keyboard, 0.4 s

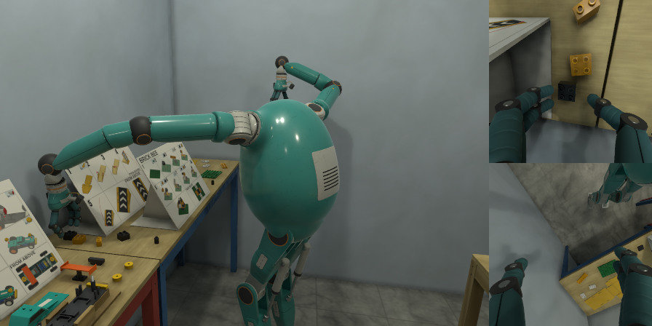R 195 187 1889, -1 100 -1, -64 -1 -77, 126, tips 0 -75 146, 12 74 147, -12 74 147. L -595 523 1082, 3 99 15, -17 16 -97, 50, tips 0 34 145, 12 -33 146, -12 -33 146. Base. Camera 568, 0 26 97, 100 -2 0

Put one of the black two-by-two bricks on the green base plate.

L> d1 f20 w4 k3
